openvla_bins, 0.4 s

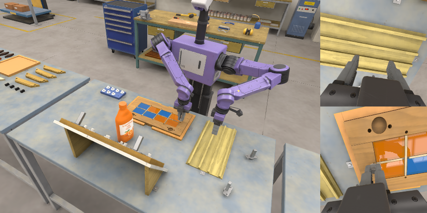R 129 71 1240, -4 79 62, -89 -31 34, 11. L 310 119 1105, -4 79 61, 46 -53 71, 67. Base. Camera 865, 4 -79 -61

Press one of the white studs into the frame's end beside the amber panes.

128 129 128 128 128 128 0 128 128 128 128 128 128 181 128 128 128
